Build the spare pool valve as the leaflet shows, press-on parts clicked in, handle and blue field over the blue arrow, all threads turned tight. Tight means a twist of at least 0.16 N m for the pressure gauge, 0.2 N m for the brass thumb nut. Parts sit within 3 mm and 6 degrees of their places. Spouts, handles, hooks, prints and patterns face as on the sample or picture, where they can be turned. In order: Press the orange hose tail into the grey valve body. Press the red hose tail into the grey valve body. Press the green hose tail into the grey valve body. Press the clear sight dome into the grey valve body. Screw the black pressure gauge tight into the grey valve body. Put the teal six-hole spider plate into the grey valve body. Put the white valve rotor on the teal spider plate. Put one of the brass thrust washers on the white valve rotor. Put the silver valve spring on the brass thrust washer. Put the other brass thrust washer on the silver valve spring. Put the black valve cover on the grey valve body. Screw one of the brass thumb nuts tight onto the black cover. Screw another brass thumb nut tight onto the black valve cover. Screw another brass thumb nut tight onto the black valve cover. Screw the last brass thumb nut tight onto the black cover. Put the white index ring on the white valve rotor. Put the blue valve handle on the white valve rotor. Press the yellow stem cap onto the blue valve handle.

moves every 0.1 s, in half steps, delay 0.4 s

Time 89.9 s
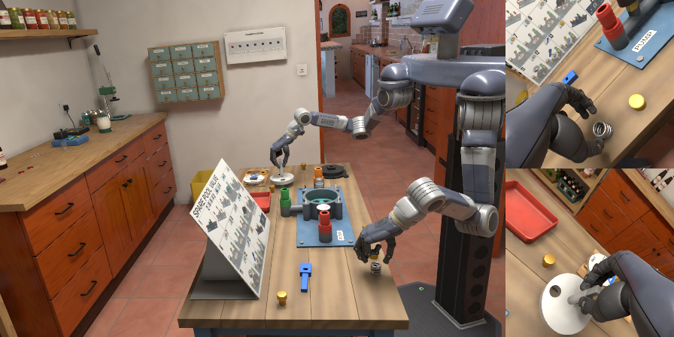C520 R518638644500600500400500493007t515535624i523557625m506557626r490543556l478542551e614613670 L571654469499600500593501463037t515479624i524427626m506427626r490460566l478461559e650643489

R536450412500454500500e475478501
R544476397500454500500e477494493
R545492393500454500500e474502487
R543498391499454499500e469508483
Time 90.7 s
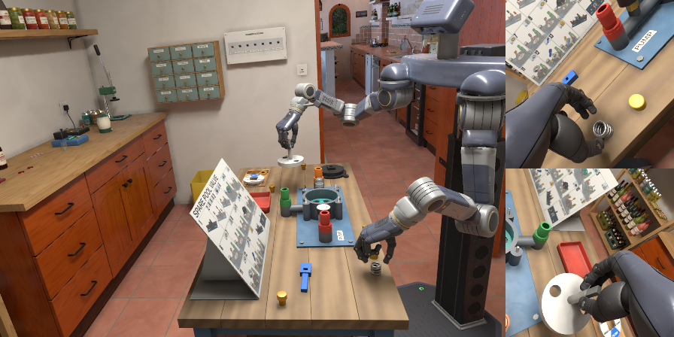C520 R530614614499600500424500435007t515535624i523557625m506557626r490543556l478542551e602601672 L571654468499600500593501463037t515479624i524427626m506427626r490460566l478461559e650643489

R546500391499454499500e441494461 L503498500
R545502393499454499500e441494455
R542508396500456500500e442496448
R536530414500464500500e460512451
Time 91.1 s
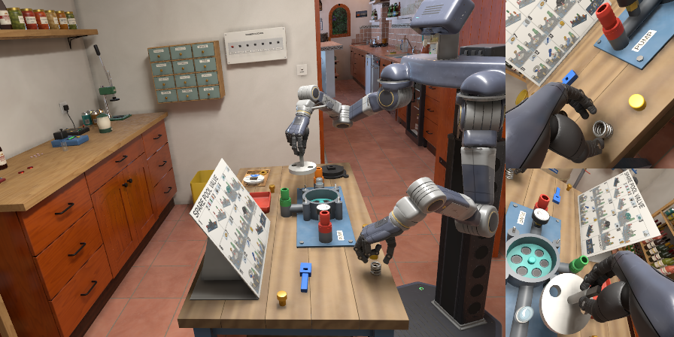C520 R539614590499600501451500413007t515535624i523557625m506557626r490543556l478542551e591600666 L571654468499600500593501463037t515479624i524427626m506427626r490460566l478461559e650643489

R526552438499474501500e484528464
R514556469497484500500e505532483
R505546494
R503526503
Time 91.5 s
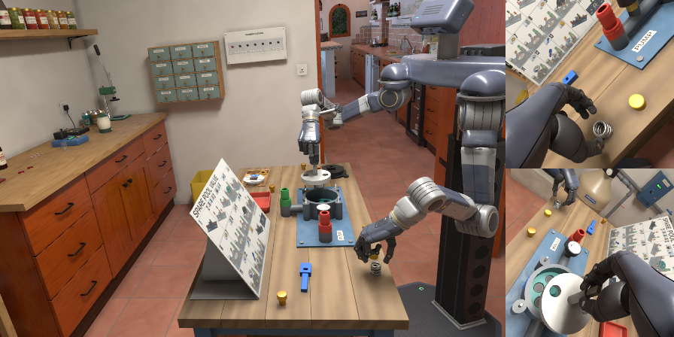C520 R548618568500600501482501402007t515535624i523557625m506557626r490543556l478542551e580600656 L571654468499600500593501463037t515479624i524427626m506427626r490460566l478461559e651643489

hold
hold
hold
hold
